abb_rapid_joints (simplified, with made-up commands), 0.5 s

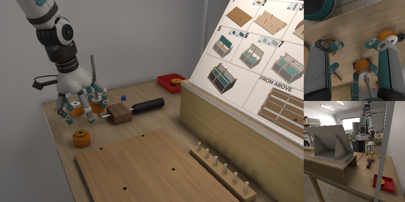R joints 10 26 126 -9 16 23, 519 -94 72, 20 -8 -98, 89 -41 21, 93, tips 0 -55 147, 52 -17 146, 28 46 146, -28 47 146, -52 -17 146. Torso joints 672. Base. Camera -80 -498 455, 85 27 -45, 30 -96 0
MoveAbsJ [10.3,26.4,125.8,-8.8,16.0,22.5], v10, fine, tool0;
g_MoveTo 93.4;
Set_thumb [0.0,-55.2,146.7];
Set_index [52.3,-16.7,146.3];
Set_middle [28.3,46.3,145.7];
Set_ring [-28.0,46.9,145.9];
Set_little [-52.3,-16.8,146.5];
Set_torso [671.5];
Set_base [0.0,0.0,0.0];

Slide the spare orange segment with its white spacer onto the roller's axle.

MoveAbsJ [10.2,26.1,126.3,-9.2,15.8,23.0], v10, fine, tool0;
g_MoveTo 103.1;
Set_thumb [0.0,-60.2,146.7];
Set_index [57.3,-18.7,146.3];
Set_middle [28.9,52.3,146.1];
Set_ring [-30.0,51.0,146.2];
Set_little [-57.3,-18.8,146.4];
